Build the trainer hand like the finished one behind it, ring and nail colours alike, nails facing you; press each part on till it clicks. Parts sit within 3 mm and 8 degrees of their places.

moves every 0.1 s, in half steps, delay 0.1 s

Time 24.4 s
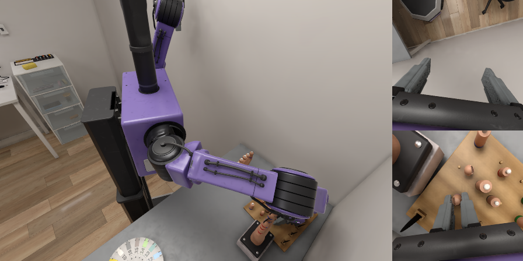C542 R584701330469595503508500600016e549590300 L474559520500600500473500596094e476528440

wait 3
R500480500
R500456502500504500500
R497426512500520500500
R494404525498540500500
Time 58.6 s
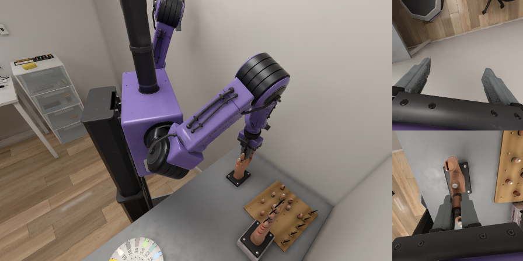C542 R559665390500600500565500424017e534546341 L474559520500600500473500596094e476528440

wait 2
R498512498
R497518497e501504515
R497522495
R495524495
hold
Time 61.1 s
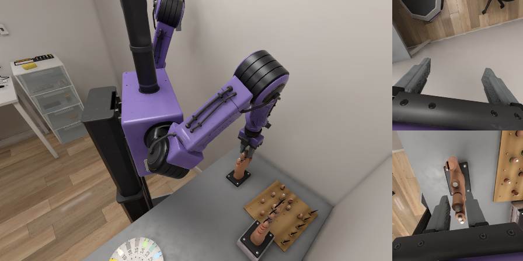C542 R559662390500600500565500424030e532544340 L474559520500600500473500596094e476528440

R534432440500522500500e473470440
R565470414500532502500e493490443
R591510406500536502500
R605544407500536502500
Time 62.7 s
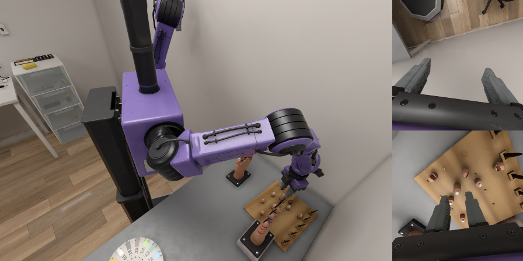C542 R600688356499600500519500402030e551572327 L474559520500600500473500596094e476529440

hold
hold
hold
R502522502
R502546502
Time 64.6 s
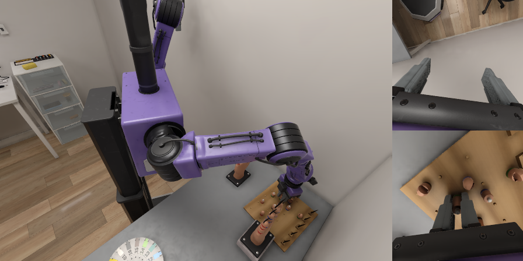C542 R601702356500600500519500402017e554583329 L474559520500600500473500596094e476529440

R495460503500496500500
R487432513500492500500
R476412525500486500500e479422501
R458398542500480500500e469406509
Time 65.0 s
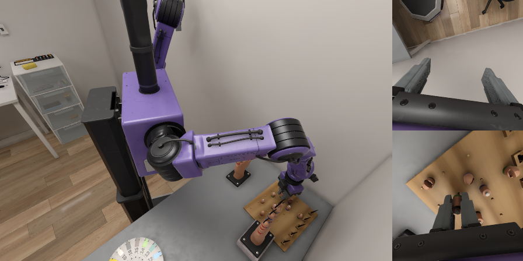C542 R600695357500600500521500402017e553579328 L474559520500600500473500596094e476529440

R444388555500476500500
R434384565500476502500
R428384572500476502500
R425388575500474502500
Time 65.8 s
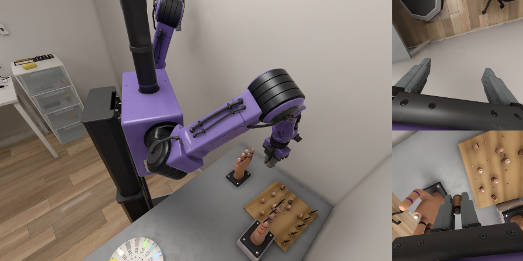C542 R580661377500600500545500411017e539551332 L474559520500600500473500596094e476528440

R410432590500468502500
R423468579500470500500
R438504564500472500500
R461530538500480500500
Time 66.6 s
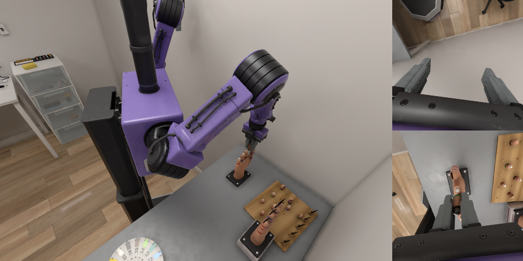C542 R563657394500600500565499424017e533545341 L474559520500600500473500596094e476528440

hold
hold
hold
R502516500
R504532501
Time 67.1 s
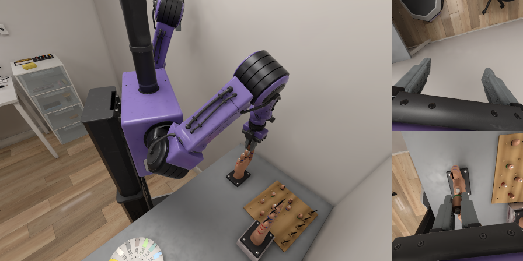C542 R563657394500600500565500424017e533545341 L474559520500600500473500596094e476528440

R502540500
R502536500
R500530500
R500524500
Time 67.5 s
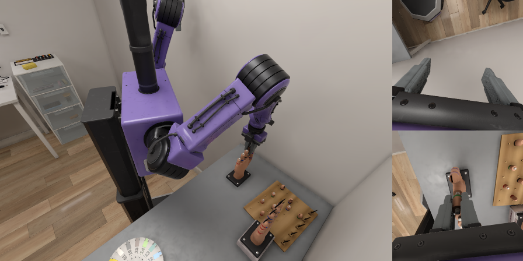C542 R563662395500600500565500424017e535548343 L474559520500600500473500596094e476528440

R498520500
R498516500
R500510500
Re498500508
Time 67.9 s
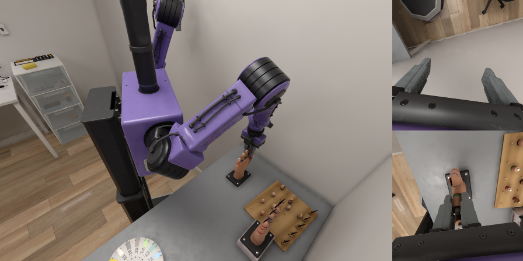C542 R563666395500600500565500424017e536550344 L474559520500600500473500596094e476528440

hold
hold
hold
hold
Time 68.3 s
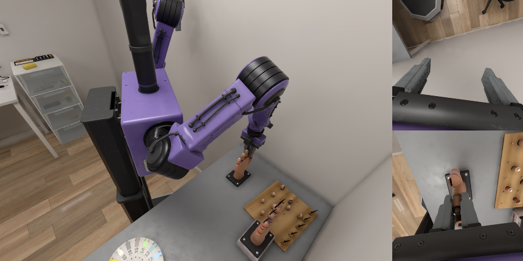C542 R563666395500600500565500424017e536549345 L474559520500600500473500596094e476528440

R498510498
R497518497
R497522495
R495524495
R495526495
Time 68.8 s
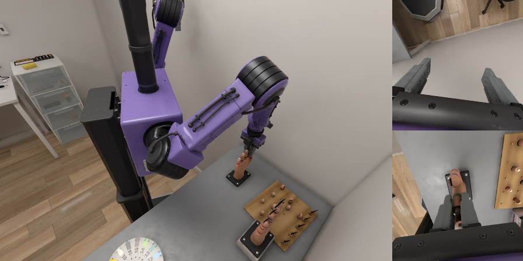C542 R563666395501600501565500424017e536549345 L474559520500600500473500596094e476528440

R495524495
R497514497
R498506500
R500500500
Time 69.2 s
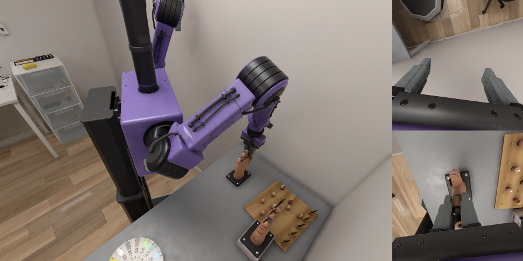C542 R563666395501600500565500424017e536549345 L474559520500600500473500596094e476528440

R500498500
hold
R500496500
hold
hold
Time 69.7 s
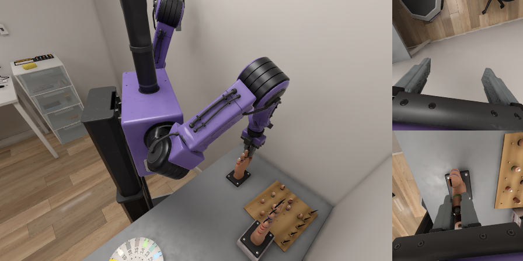C542 R563666395500600500565500424017e536550344 L474559520500600500473500596094e476528440

R500500500
hold
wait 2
R500500500500500500513
hold
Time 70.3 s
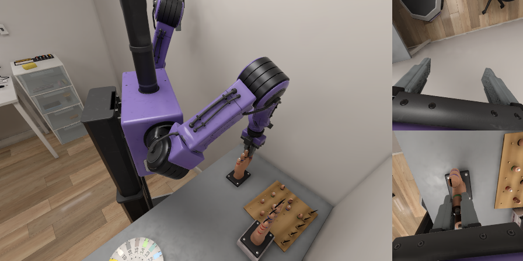C542 R563666395500600500565500424017e536550345 L474559520500600500473500596094e476528440

hold
hold
R498498500
R498482500
R500460500
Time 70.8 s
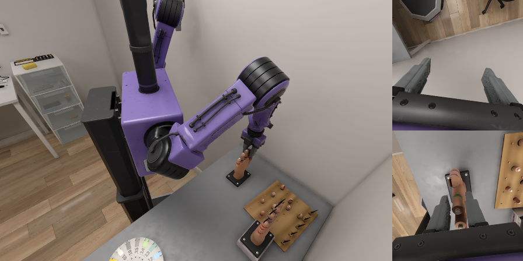C542 R563666395500600500565500424030e536550345 L474559520500600500473500596094e476528440

R506430499500500502503
R515410497498502502500
R538420468497504505500
R564448428494504507500e500492447
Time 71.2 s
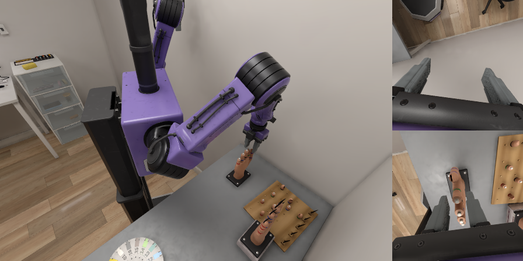C542 R565656394500600500565500424033e534546341 L474559520500600500473500596094e476528440

R582488392494506509500e518510438
R589520369494506507500e526524440
R589540362494506507500e534534440
R583554361494504507500e535542444
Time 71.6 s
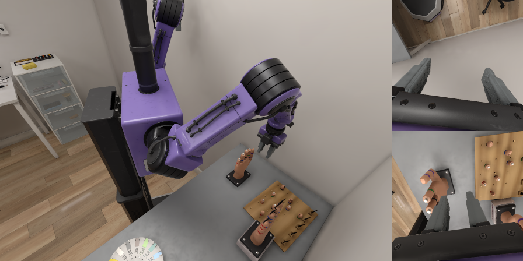C542 R577653379496600497563501422033e535546332 L474559520500600500473500596094e476528440

R578560364492504506500
R576566366
R576570366495504505500
R573574367495504505500
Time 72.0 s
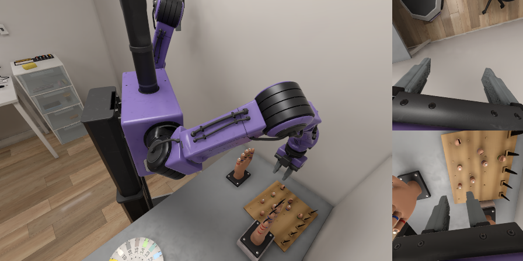C542 R589662358492600494561500421033e541553323 L474559520500600500473500596094e476528440

R571582369495504505500
R568586372495504505500e537584474
R561588385495504505500
R551584403495504503500
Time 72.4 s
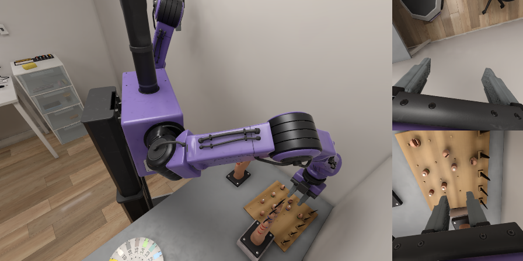C542 R600675337488599492559501419033e547565316 L474559520500600500473500596094e476528440

R536576430495504503500
R525566454
R514546476
hold
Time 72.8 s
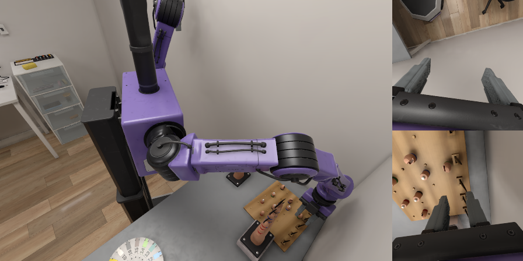C542 R606687325485598490557500418033e551578315 L474559520500600500473500596094e476528440

hold
hold
hold
hold
R500502500500500500507
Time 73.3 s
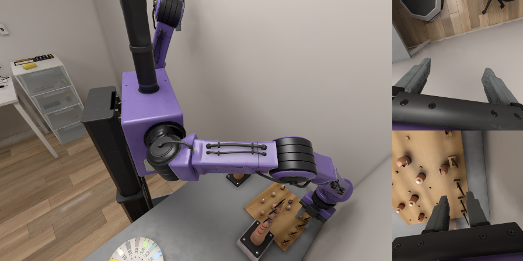C542 R607689325486599490557500418033e552581315 L474559520500600500473500596094e476528440

R502506500
R502518500
R502530500
R500540500
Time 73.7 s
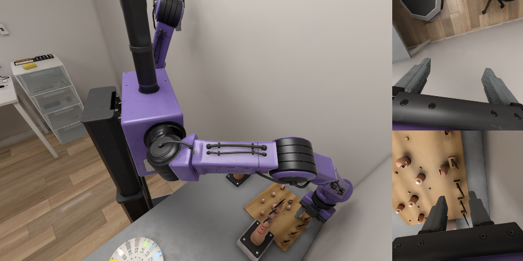C542 R607690325486599490557500418040e552582315 L474559520500600500473500596094e476528440

R500542500
R500534500
R500522500
R500512500
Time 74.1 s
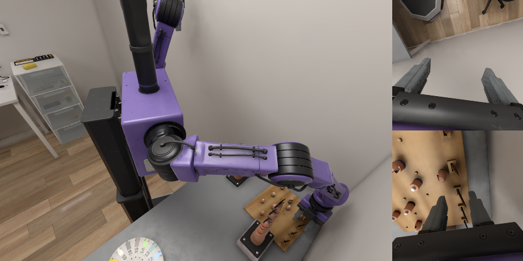C542 R607696325486598490557500418040e553587316 L474559520500600500473500596094e476528440

hold
hold
R500500500500500500460
hold
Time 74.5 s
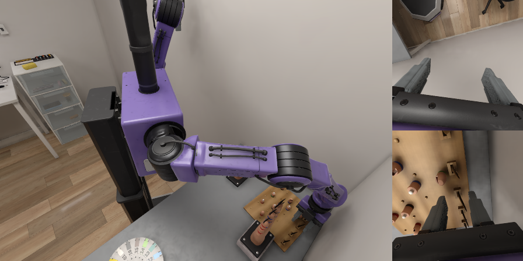C542 R607697325486598490557500418040e553588316 L474559520500600500473500596094e476528440

hold
hold
hold
hold
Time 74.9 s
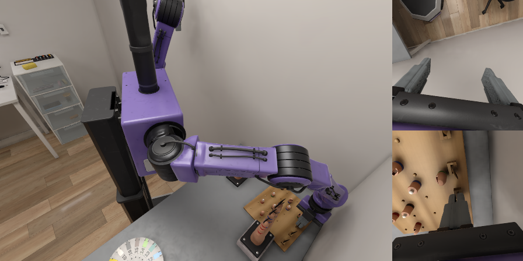C542 R607697325485598491557501418002e553588316 L474559520500600500473500596094e476528440

R498500502500500500500
R497500505502500502500
R494500507505500503500
R493500511507500506500
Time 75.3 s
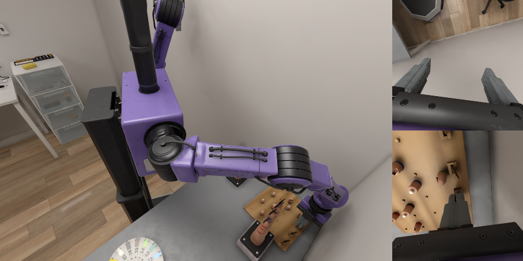C542 R607697325485598492557502418002e553588315 L474559520500600500473500596094e476528440

R493500511507500506500
R494500509507500506500
hold
R498496502
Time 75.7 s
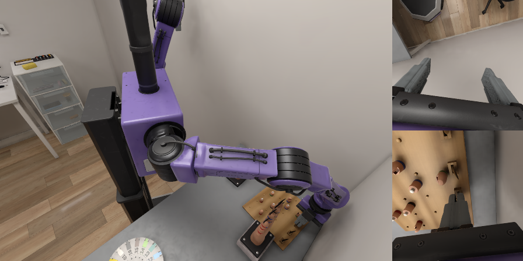C542 R606697326482598495557506418002e553589315 L474559520500600500473500596094e476528440

R497482503
R495462511
R486444534502498500500
R474432560e493434513
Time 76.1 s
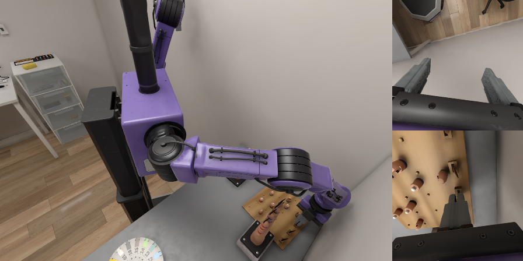C542 R606696327481598496557508418002e553588314 L474559520500600500473500596094e476528440

R462426586503496503500e488424524
R451420606e485420529
R443418616503496505500e483424531
R439418624503496505500e479426536
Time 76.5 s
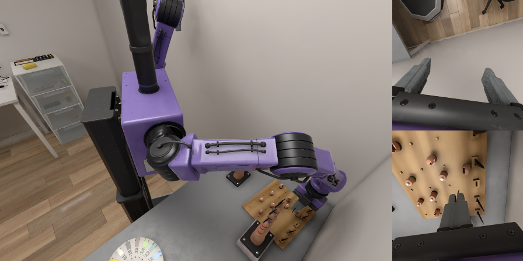C542 R601685338481598497558509419002e551577317 L474559520500600500473500596094e476528440

R437420623503496503500
R437422623503496503500
R435424625505496503500
R434426627505496505500
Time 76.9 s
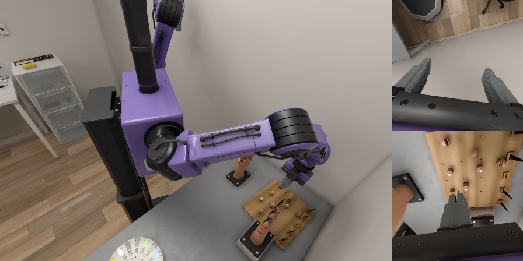C542 R592672357480598498560511421002e548565322 L474559520500600500473500596094e476528440

R434428627505496505500e478458550
R434432628503496505500e477460556
R434434627503494503500e476466558
R433440624503494503500e479474557
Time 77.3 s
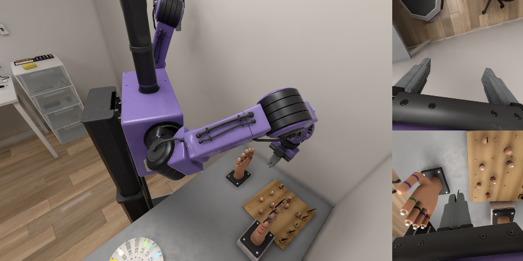C542 R582660377478598500561514422002e544558329 L474559520500600500473500596094e476528440

R440452611505494503500e482482551
R450468595
R464490566503498503500
R479508540503498503500
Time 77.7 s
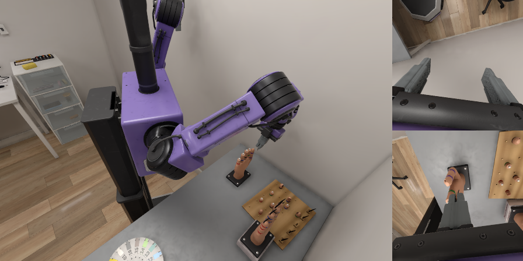C542 R572652395477597501564516425002e541554338 L474559520500600500473500596094e476528440

R490514518
hold
hold
hold
